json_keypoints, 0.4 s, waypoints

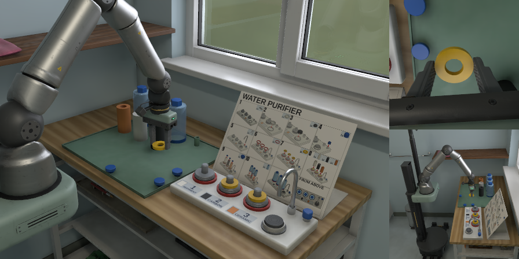R 521 34 113, 0 0 -100, -17 99 0, 53. Base. Camera -341 -938 765, 66 62 -42, 69 -72 2
{"arm": {"points": [521.0, 33.7, 233.0, 527.2, -2.2, 113.0, 514.9, 69.7, 113.0]}, "base": [0.0, 0.0, 0.000]}

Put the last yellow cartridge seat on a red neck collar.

{"arm": {"points": [558.6, -119.6, 246.3, 559.2, -153.7, 126.3, 558.0, -85.7, 126.3]}, "base": [0.0, -0.1, 0.000]}
